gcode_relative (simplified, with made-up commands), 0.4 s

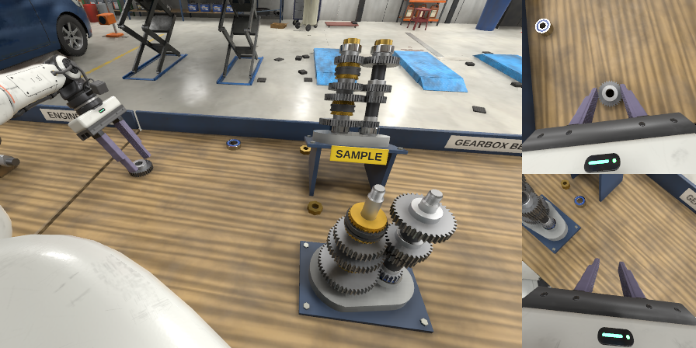R 593 -173 145, 19 41 -89, 91 -41 0, 46. L 342 674 32, 22 -40 -89, -88 -47 0, 53. Base. Head 40 40. Camera 135 55 455, 58 49 -64, 65 -76 0

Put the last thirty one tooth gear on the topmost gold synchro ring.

T2 G91 G1 X-0.1 Y-0.2 Z7.0 A0.0 B0.0 C0.0 S0.0
